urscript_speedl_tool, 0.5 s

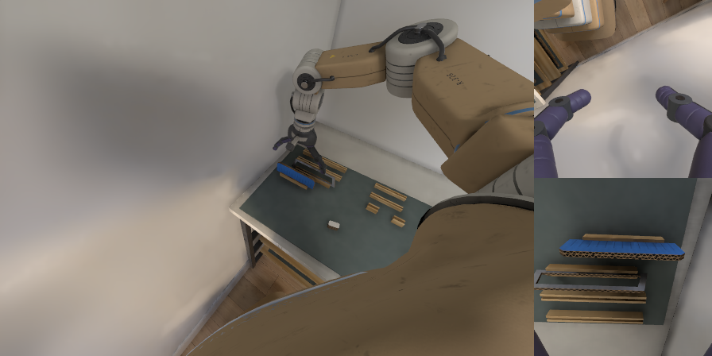R 106 531 494, 0 100 1, -81 0 58, 126, tips 0 -94 132, 0 94 134. L -339 147 -91, -1 100 0, -87 -1 -49, 60, tips 0 39 146, 0 -38 146. Base. Head -31 52. Camera 651, 0 78 62, 100 0 0

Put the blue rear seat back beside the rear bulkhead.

speedl(in_tool([0.000, -0.002, 0.018, 0.00, 0.00, 0.00]), a=5) # right
rq_move(0) # right
set_thumb([0.000, 0.000, 0.000]) # right
set_index([0.000, 0.000, 0.000]) # right
speedl(in_tool([0.000, 0.000, 0.000, 0.00, 0.00, 0.00]), a=5) # left
rq_move(133) # left
set_thumb([0.000, 0.000, 0.000]) # left
set_index([0.000, 0.000, 0.000]) # left
set_base([0.000, 0.000, 0.000])
set_head([0.00, 0.00])
